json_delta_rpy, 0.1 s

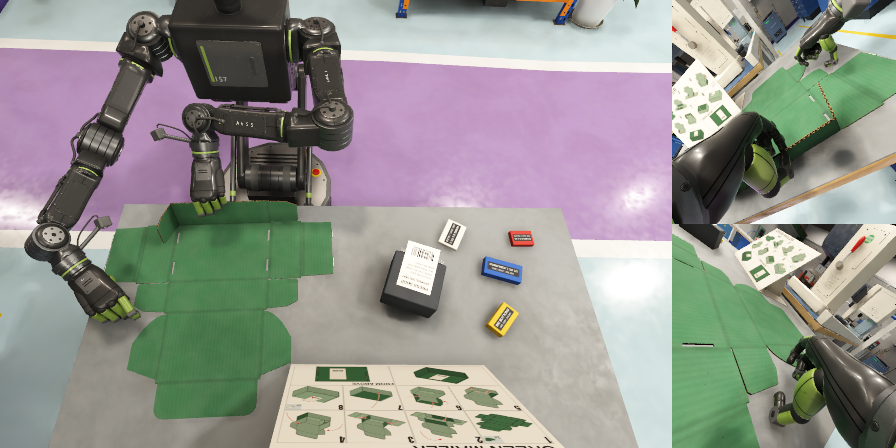R 716 -178 808, 23 27 -94, 62 70 35, 29, tips 16 16 107, 16 77 108, 6 44 74, -10 40 66, -21 39 60. L 472 -33 852, 14 1 -99, -99 -6 -14, 0, tips 18 -37 105, 20 -52 107, 6 -43 71, -10 -40 63, -21 -39 57. Base. Camera 928 278 1657, -46 0 -89, -2 100 2

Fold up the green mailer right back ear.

{"right": {"grip": 0.31}, "left": {"position": {"x": 4.0, "y": 0.6, "z": 12.0}}}
